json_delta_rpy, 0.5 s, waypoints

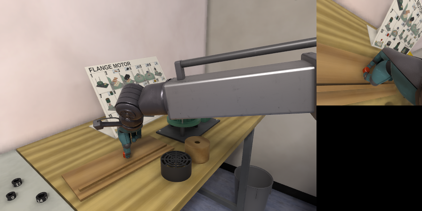R 818 131 844, 0 0 -100, 80 -59 0, 0, tips 15 35 122, 16 65 123, 6 33 76, -8 29 68, -17 31 61. Base. Camera 387 511 1194, 58 -74 -33, -80 -60 -4

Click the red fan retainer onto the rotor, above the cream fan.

{"arm": {"position": {"x": -25.5, "y": -126.8, "z": 129.2}, "thumb": {"thumb_x": 0.9, "thumb_y": 6.0, "thumb_z": -2.0}, "index": {"index_x": 0.3, "index_y": -3.6, "index_z": -0.1}, "middle": {"middle_x": 0.0, "middle_y": -0.1, "middle_z": -0.2}, "ring": {"ring_x": -0.6, "ring_y": 0.2, "ring_z": -1.4}, "little": {"little_x": 0.7, "little_y": 0.2, "little_z": 1.4}}, "base": {"forward": 0.2, "left": 0.0, "turn_left": 0.0}}
